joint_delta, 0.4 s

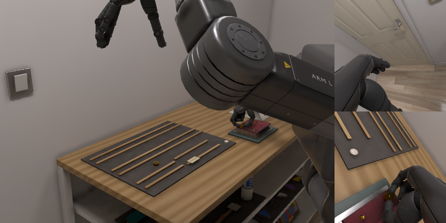R joints -44 38 64 83 84 -66 -52, 129 -678 35, 0 0 -100, 100 -8 0, 6, tips 17 32 107, 19 61 109, 6 44 69, -10 41 62, -21 40 56. L joints 112 22 -61 88 74 -112 59, 465 81 531, 0 0 -100, -100 0 0, 96, tips 15 12 123, 21 -106 124, 4 -106 125, -13 -107 122, -28 -104 102. Torso joints 360. Base. Camera 331 788 646, 8 -93 -35, -100 -9 0

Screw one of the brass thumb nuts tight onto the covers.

R500500499502499501502505t501496499i499504499m500500500r500500499l500500499 B500500500
